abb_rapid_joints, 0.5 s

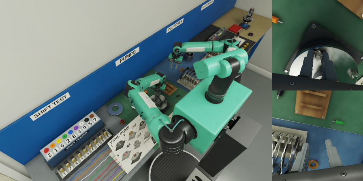R joints 72 67 -86 99 -99 79 -82, 558 -437 200, 0 0 -100, 92 40 0, 32. L joints 80 -14 -118 66 -89 63 17, 512 -189 78, 0 1 -100, -91 -41 -1, 16. Torso joints 837. Base. Camera -68 572 1273, 47 -42 -77, -69 -73 -2
T_ROB_R: MoveAbsJ [72.5,67.2,-86.3,98.7,-98.6,78.6,-81.5], vmax, fine, tool0;
T_ROB_R: g_MoveTo 31.7;
T_ROB_L: MoveAbsJ [79.7,-14.3,-118.4,66.1,-89.4,62.9,17.2], vmax, fine, tool0;
T_ROB_L: g_MoveTo 16.2;
Set_torso [837.0];
Set_base [0.0,0.0,0.0];

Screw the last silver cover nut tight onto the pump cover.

T_ROB_L: MoveAbsJ [79.2,-14.0,-117.6,66.1,-90.0,63.1,-48.2], vmax, fine, tool0;
T_ROB_L: g_MoveTo 0.2;
Set_base [0.1,-0.3,0.0];
